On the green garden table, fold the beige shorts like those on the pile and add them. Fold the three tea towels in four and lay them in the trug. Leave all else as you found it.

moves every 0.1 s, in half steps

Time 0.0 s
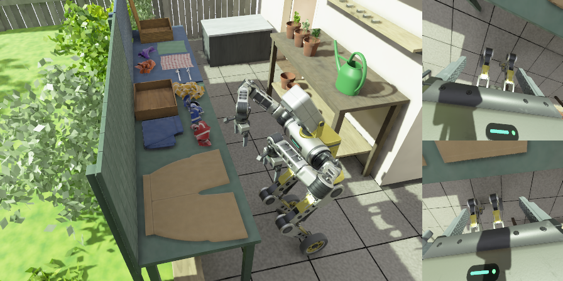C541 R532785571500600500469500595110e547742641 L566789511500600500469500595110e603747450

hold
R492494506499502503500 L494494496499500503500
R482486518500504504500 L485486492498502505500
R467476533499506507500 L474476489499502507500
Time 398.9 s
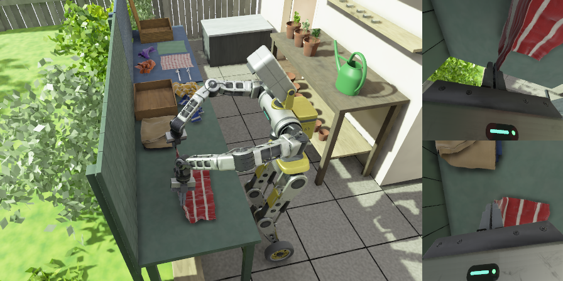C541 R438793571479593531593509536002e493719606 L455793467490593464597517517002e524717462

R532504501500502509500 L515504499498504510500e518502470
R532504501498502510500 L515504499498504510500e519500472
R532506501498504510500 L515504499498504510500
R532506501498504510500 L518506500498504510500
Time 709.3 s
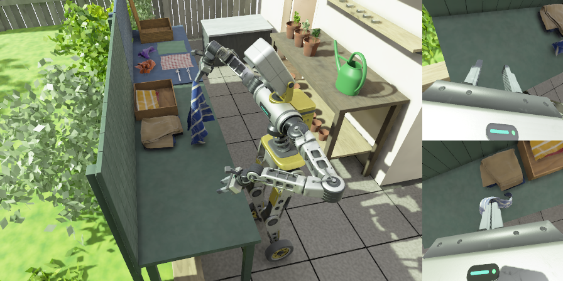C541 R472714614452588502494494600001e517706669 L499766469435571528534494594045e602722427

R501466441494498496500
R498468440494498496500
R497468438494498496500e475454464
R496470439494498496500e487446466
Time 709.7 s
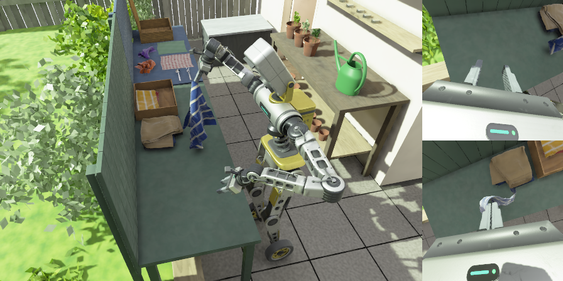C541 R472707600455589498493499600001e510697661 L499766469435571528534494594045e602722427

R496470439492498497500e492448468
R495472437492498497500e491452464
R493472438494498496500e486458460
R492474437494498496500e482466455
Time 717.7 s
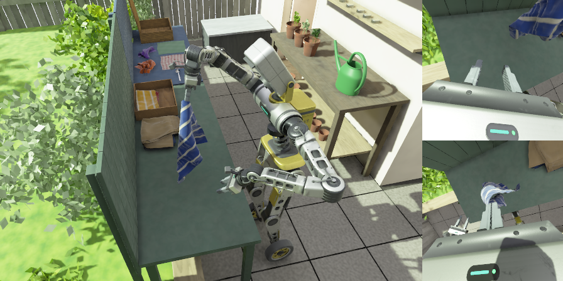C541 R465690533477597493492505600001e501670596 L499766469435571528534494594045e602722427

hold
hold
hold
hold
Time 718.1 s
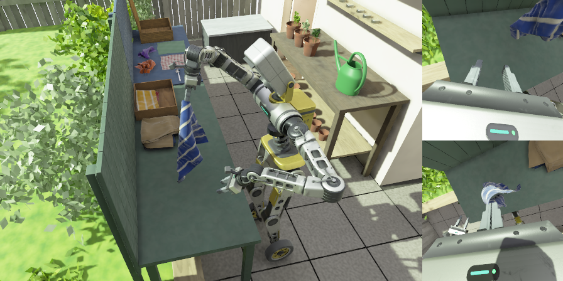C541 R465690533477597493492505600001e501670596 L499766469435571528534494594045e602722427

hold
hold
hold
hold
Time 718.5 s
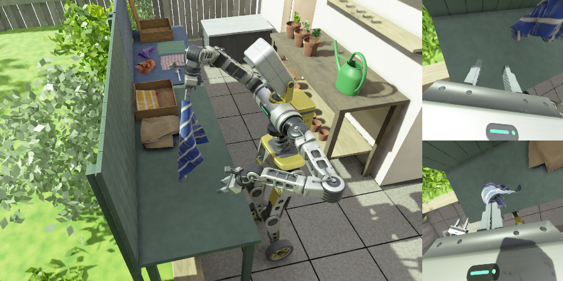C541 R465690533477597493492505600001e501670596 L499766469435571528534494594045e602722427

hold
hold
hold
hold
hold
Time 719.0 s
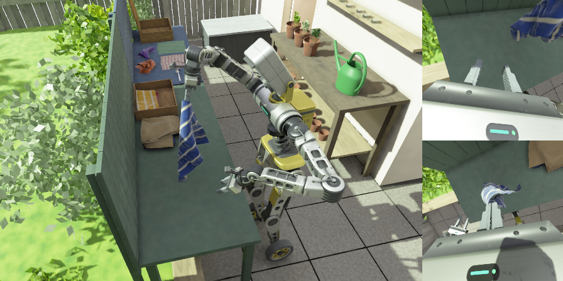C541 R465690533477597493492505600001e501670596 L499766469435571528534494594045e602722427

hold
hold
hold
hold
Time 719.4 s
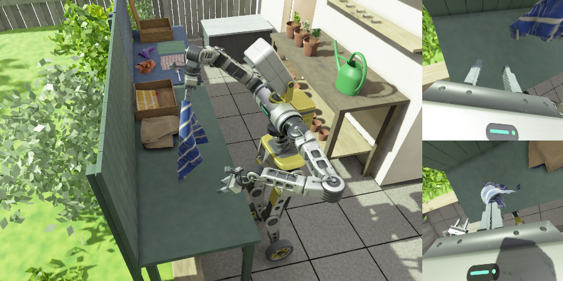C541 R465690533477597493492505600001e501670596 L499766469435571528534494594045e602722427

hold
hold
hold
hold
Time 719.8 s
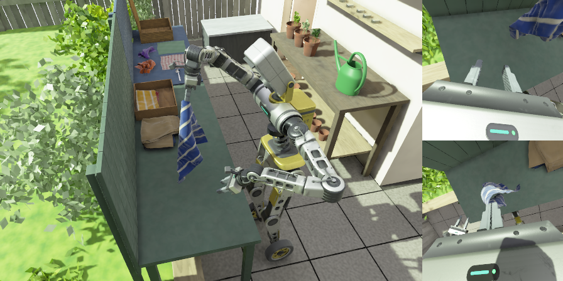C541 R465690533477597493492505600001e501670596 L499766469435571528534494594045e602722427

hold
hold
hold
hold
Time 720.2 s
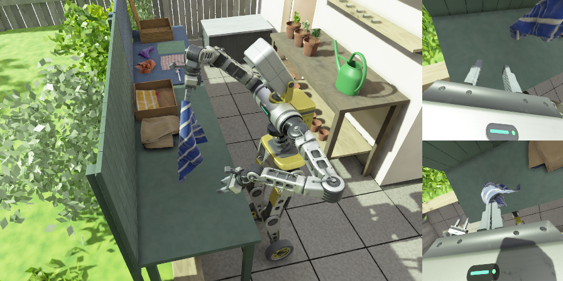C541 R465690533477597493492505600001e501670596 L499766469435571528534494594045e602722427

hold
hold
hold
hold
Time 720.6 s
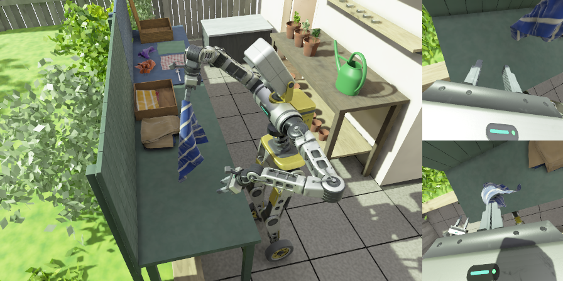C541 R465690533477597493492505600001e501670596 L499766469435571528534494594045e602722427

hold
hold
hold
R500500500500498500500 L500500500500500500505
R500500500501494502500
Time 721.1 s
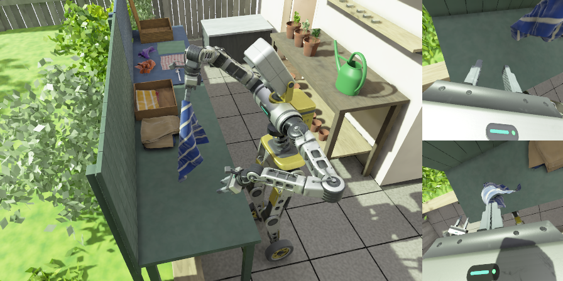C541 R465690533477597493492505600001e501670596 L499766469435571528534494594051e602722427

R500500500503488501500
R498498501503480501500
R498500501505472502500
R500500500505470502500 L500500500501502502500
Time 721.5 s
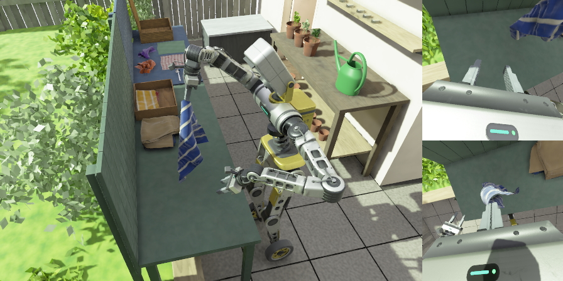C541 R465690533477597493478502597001e500671596 L499766469435571528534494594050e602722427

R500498500505470502500
R500498500505470502500e503498501 L500502500
R500500500505470502500
R500500500506470504500 L499502503
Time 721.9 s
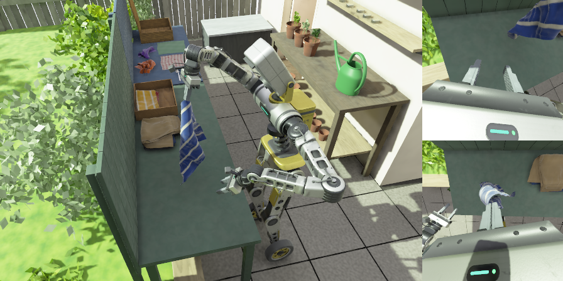C541 R465690533477597491456498590001e500671597 L499766469435570528534494594050e602722427

R498498501506472504500 L501502502501500502500
R500498500505472502500 L501502502
R500500500505470502500 L500502500
R500500500507470501500 L498502501
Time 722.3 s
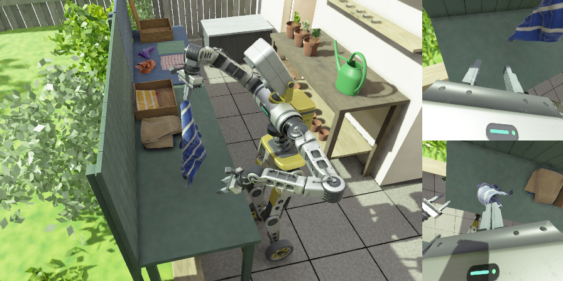C541 R465690533477597491438493578001e500672597 L499767469434570529534494594050e602722427

R498500501507470501500 L498502501501502502500
R499500498505470502500 L501502502
R500500500505472502500 L501504502
R500498500505472502500 L501504502
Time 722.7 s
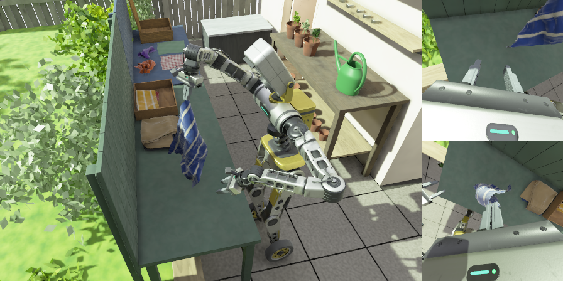C541 R464690533479597491422489562001e499673596 L499767470434569530535494593050e602722427

R500498500505470502500e501496502 L500504500
R500500500506470504500 L500504500
R500500500506470504500 L499502503499502503500
R498500501505470502500 L499502503
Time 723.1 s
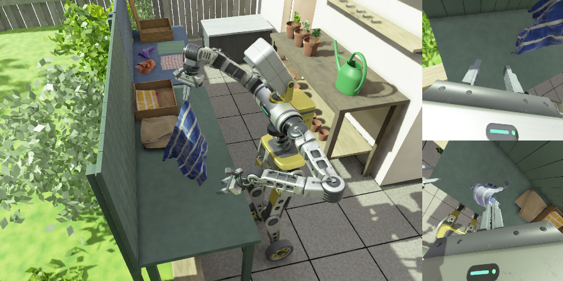C541 R464689533479597490411485543001e499672597 L499768470434568530536494593050e602722427

R498500501505472502500 L501504502
R500500500505472502500 L501504502
R500500500507470501500e505494497 L501504502
R499500498507470501500 L498504501501502502500
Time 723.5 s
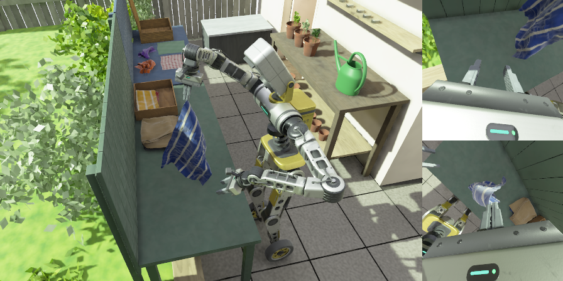C541 R464690533480598490404483521001e499673596 L499769470433568530536495593050e602722427

R499498498506470504500e507494501 L498502501502502504500
R500500500505470504500 L501502502
R501500502506472504500 L501504502501502502500
R498500501505472502500 L499504503502502504500
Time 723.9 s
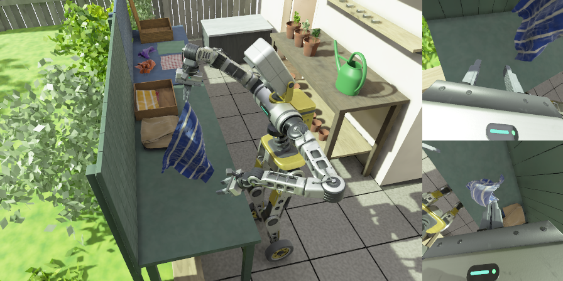C541 R464689533480597490402480499001e499672596 L499769471433567531538494592050e603722427

R499500498505470502500 L499506503502502504500
R499500498506470504500 L502506504501502502500
R498500501506472504500 L499506503501502502500
R498500501506472504500 L499506503502502504500
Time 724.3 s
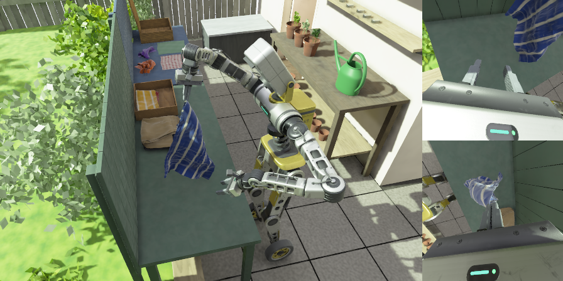C541 R464690533480598490405478477001e499673596 L499771471432565533539494592050e603722427

R498500501506470504500 L499506503
R500500500506470504500 L500506504501502502500
R500500500506470504500e503498501 L500508504499504503500
R499500498506470504500 L500508504500504504500
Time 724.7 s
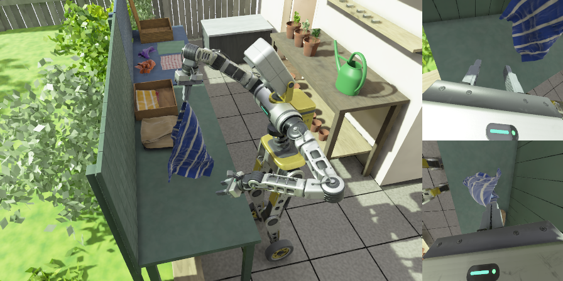C541 R464690533480598490413478455001e499673596 L499772472431563535541495591050e603723427

R499498498505472502500 L500508504502502504500
R499500498505472502500 L499508503
R498500501506470504500 L499508503501502502500
R498500501506470504500 L500508504502502504500
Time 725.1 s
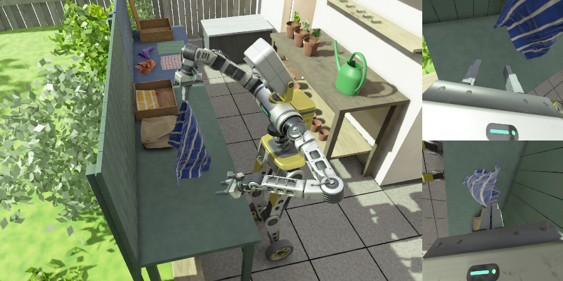C541 R463690533480598490426479436001e499673595 L499774473430562536542495590050e603723427

R498500501505472504500 L500510504502502504500
R500500500505472504500e505492504 L500510504
R500500500505470502500 L500508504501502502500
R500498500505470502500e506492499 L500508504502502504500
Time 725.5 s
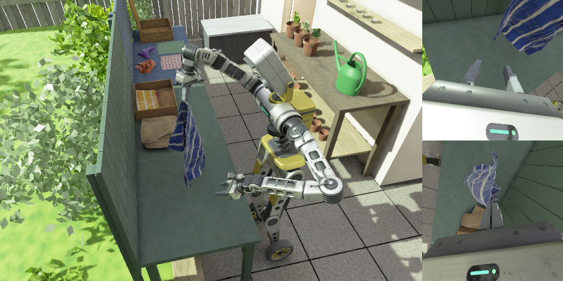C541 R463690533480597490442480421001e499673595 L499776474429560538544495590050e602724427

R499500498506470504500 L499510503502502504500
R497500499506472504500 L500510504500504504500
R500500500506472504500 L500512504501504506500
R498500501506470504500 L498512505503504505500
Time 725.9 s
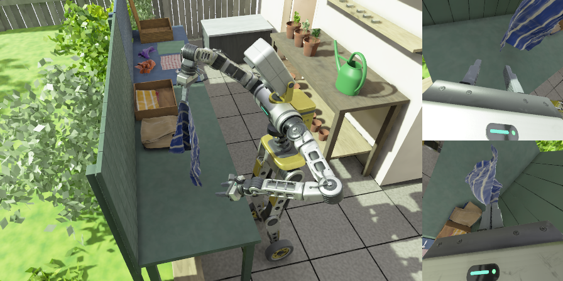C541 R463690533480597490461483410001e499673595 L499778475428557540546496589050e602725427

R498500501506470504500 L499512507503504505500
R498502501506470504500 L499514507503504505500
R500502500506470504500 L500514509503504505500
R500502500505472502500 L500514509501506506500
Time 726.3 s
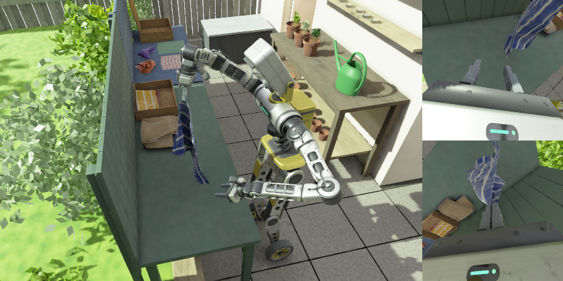C541 R463690533480597490483486402001e499674595 L498781476427553543549495587050e601726427

R499502498505472502500 L500516509501506506500
R497502499506470504500e501498502 L499516507503504505500
R499502498506470504500 L501516506503504505500
R500502500506472504500 L501516506501504506500
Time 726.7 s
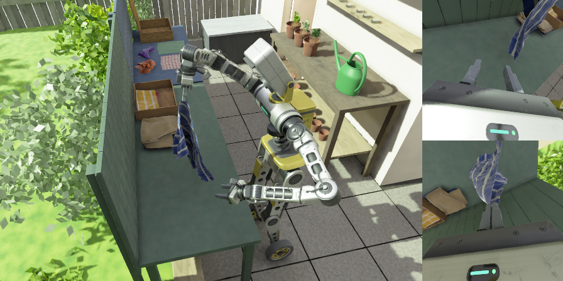C541 R462690533480598490505491401001e498674595 L498784478427549547552496585050e600728427

R500504500506472504500 L499516507501504506500
R498504501506470504500 L499516507504504507500
R498506501505470502500 L500516509504506507500
R500514500504474500500 L500518509502506508500
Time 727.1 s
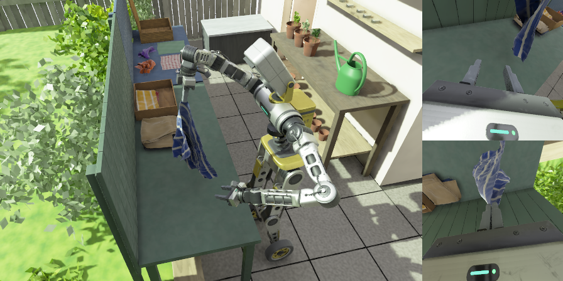C541 R462691533480598490527496404001e498675595 L498788480426545550555497583050e600733428

R500524500504478500500 L498518510502506508500
R500530500504484500500 L500518509501506506500
R500532500504488498500 L501514506501504506500
R500532500504488498500e492510511 L500512504503502505500
